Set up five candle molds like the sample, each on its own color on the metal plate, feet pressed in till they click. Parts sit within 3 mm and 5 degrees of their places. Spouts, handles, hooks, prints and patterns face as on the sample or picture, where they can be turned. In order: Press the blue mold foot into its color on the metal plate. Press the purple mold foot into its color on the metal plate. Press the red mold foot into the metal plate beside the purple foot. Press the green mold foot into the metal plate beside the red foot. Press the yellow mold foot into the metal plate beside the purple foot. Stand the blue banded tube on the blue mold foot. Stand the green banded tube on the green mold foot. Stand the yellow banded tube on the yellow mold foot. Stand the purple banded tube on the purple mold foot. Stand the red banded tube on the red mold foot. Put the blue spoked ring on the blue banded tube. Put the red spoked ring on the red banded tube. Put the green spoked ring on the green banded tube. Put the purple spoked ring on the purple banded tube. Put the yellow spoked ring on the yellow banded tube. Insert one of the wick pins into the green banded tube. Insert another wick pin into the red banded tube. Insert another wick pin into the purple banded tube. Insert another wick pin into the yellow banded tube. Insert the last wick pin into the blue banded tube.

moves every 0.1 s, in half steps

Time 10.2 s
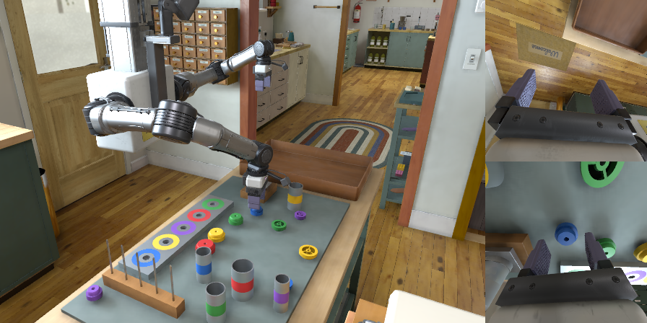C523 R514657527500600500473500404060e458571481 L523595691500600500466500406094e466584737

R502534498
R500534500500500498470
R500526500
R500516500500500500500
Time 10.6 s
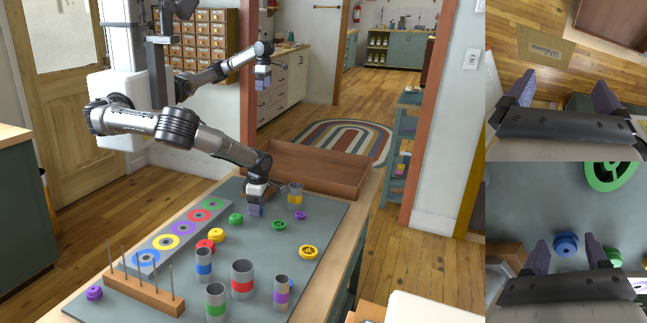C523 R514663526500600500473500404060e459575482 L523595692500600500466500406094e466584737

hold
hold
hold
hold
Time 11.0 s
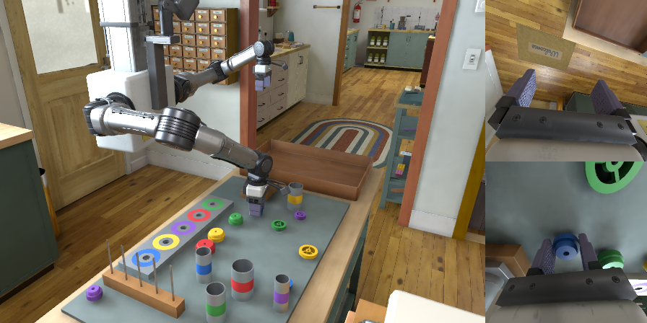C523 R514664526500600500473500404042e460576482 L523595692500600500466500406094e466584737

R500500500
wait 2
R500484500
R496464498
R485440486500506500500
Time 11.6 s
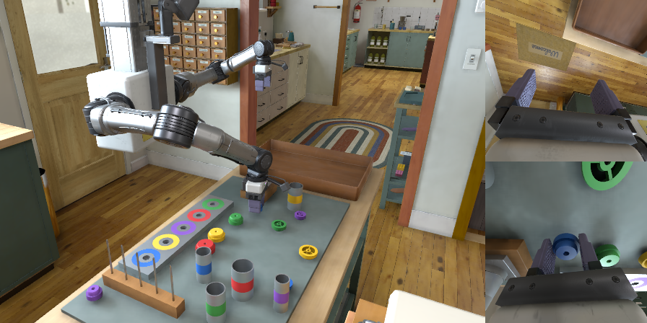C523 R513659526500600500473500404042e459574481 L523595692500600500466500406094e466584737

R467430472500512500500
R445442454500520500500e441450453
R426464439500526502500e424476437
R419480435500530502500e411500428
